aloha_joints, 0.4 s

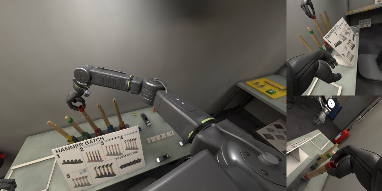R joints 80 3 -73 63 90 -66 -27, 555 132 366, 0 0 -100, 13 99 0, 16, tips 13 23 105, 20 52 105, 5 51 106, -9 36 47, -18 35 42. L joints 16 90 -44 88 136 -67 -70, 341 443 236, -34 -18 -92, -57 82 4, 23, tips 13 -21 105, 20 -58 105, 5 -57 105, -8 -34 55, -18 -33 49. Torso joints 808. Base. Head -25 44. Camera 128 -32 762, 65 -31 -70, -43 -90 0
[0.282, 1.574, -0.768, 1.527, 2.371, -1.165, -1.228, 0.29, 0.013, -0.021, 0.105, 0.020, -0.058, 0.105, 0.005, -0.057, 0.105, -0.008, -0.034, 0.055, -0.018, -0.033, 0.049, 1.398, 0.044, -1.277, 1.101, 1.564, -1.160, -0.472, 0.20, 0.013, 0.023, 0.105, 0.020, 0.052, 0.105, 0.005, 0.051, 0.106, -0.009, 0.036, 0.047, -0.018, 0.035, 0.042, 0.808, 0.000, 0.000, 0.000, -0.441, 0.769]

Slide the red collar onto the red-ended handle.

[0.282, 1.575, -0.768, 1.529, 2.371, -1.164, -1.228, 0.29, 0.013, -0.022, 0.105, 0.020, -0.058, 0.105, 0.005, -0.057, 0.105, -0.008, -0.034, 0.055, -0.018, -0.033, 0.049, 1.387, 0.014, -1.258, 1.029, 1.613, -1.203, -0.590, 0.01, 0.013, 0.033, 0.102, 0.019, 0.048, 0.104, 0.005, 0.045, 0.103, -0.009, 0.036, 0.047, -0.018, 0.034, 0.043, 0.808, 0.000, 0.000, 0.000, -0.440, 0.769]
